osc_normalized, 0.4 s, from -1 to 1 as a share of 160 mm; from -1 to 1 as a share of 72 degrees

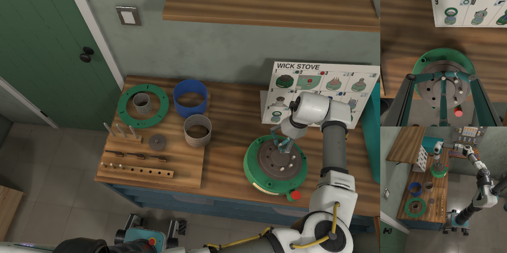R 509 -597 998, 0 0 -100, -45 -89 0, 9, tips 0 -11 200, 9 5 201, -10 5 200. Base. Camera 109 -331 1893, 44 10 -89, 14 -99 -4

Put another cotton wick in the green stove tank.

[-0.023, 0.072, 0.128, 0.001, 0.001, -0.007, 0.79, 0.000, -0.045, -0.001, 0.041, 0.023, -0.001, -0.036, 0.024, -0.001, 0.000, 0.000, 0.000]
